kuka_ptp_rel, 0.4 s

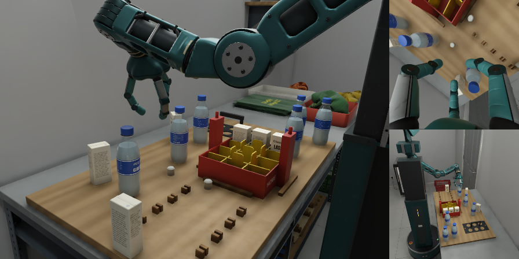R joints 76 43 66 -58 -104 -103, 73 -524 238, -27 -5 -96, 95 15 -27, 54, tips 0 -35 153, 31 18 152, -30 17 152. Torso joints 800. Base. Camera 595 -10 434, -76 -57 -32, -61 79 3

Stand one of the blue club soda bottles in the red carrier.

PTP_REL {A1 -7.46, A2 4.57, A3 -10.98, A4 -1.69, A5 3.40, A6 4.62}
GRIP(53.9)
